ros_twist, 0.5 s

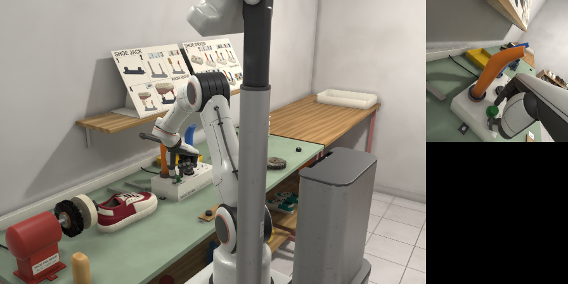R 637 -371 92, 8 -2 -100, 23 -97 4, 19, tips 21 38 176, 22 95 178, 9 63 97, -14 58 86, -31 57 78. Base. Camera -419 726 762, 59 -74 -32, -78 -62 0

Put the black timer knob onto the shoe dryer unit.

twist: {linear: {x: -0.027, y: -0.009, z: 0.059}, angular: {x: 0.00, y: -0.02, z: -0.12}}
gripper: {position: 0.022}
thumb: {thumb_x: 0.000, thumb_y: -0.004, thumb_z: 0.000}
index: {index_x: 0.000, index_y: 0.007, index_z: 0.000}
middle: {middle_x: 0.000, middle_y: 0.000, middle_z: 0.005}
ring: {ring_x: 0.000, ring_y: 0.003, ring_z: 0.009}
little: {little_x: 0.001, little_y: 0.001, little_z: 0.003}
cmd_vel: {linear: {x: 0.000, y: 0.000}, angular: {z: 0.000}}
